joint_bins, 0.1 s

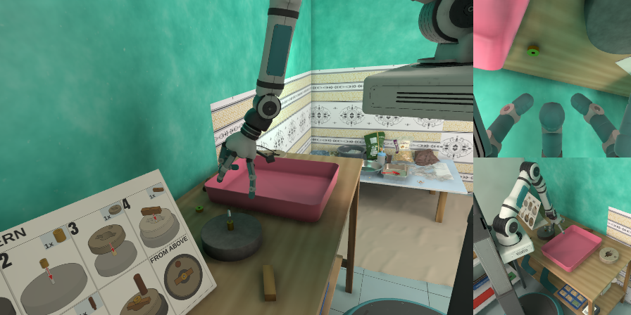R joints -29 48 118 -24 -22 -27, 534 311 149, 41 40 -82, 5 89 46, 95, tips 0 -116 130, 105 -34 134, 18 25 148, 11 -16 98, -29 -9 147. Torso joints 848. Base. Camera -72 804 489, 69 -63 -34, -70 -71 -10

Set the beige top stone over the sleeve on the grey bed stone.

135 128 125 121 133 130 193 128 129 128 130 128 127 130 131 127 112 151 130 126 127 127 128 128 128 128
